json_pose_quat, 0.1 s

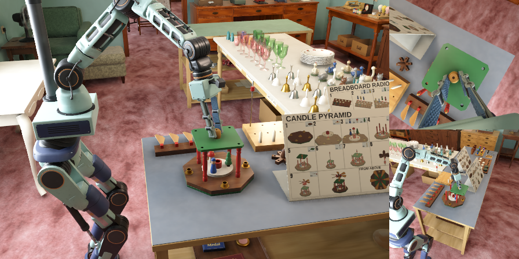R 534 -338 235, 18 -18 -97, -71 -70 0, 29. Base. Camera 290 -1414 794, 14 88 -45, 99 -17 -2
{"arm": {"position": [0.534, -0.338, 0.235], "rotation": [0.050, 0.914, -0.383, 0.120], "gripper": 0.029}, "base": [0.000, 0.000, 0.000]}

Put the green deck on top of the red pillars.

{"arm": {"position": [0.549, -0.294, 0.234], "rotation": [0.049, 0.917, -0.379, 0.116], "gripper": 0.020}}
